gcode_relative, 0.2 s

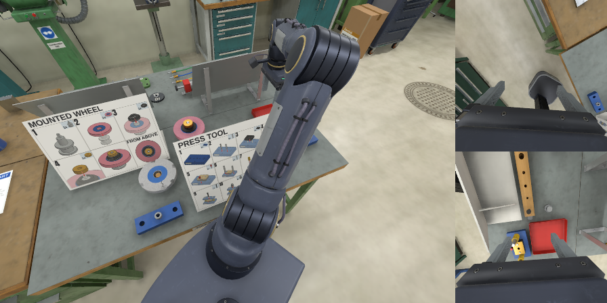R 263 -638 265, 0 0 -100, 85 -53 0, 82. L 359 479 327, 0 0 -100, 42 -91 0, 110. Base. Head -52 55. Camera 16 -58 739, 36 -45 -82, -78 -62 0

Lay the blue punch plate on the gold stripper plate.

T1 G91 G1 X25.4 Y36.1 Z15.6 A-0.1 B0.1 C0.3 S82.2
